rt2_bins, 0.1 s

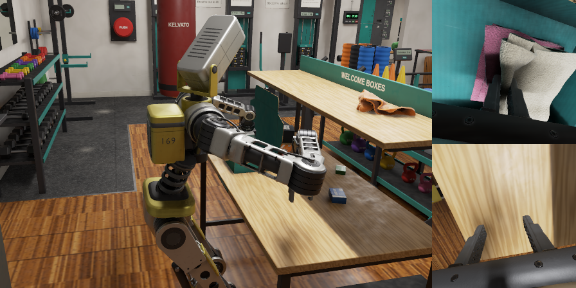R 366 -184 131, 0 0 -100, 100 0 0, 59. L 395 541 49, 0 26 -97, 0 97 26, 12. Base. Camera -219 -1322 750, 23 92 -33, 97 -24 2

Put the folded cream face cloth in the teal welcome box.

0 128 128 128 128 128 128 117 128 126 128 128 128 128 240 128 128 128
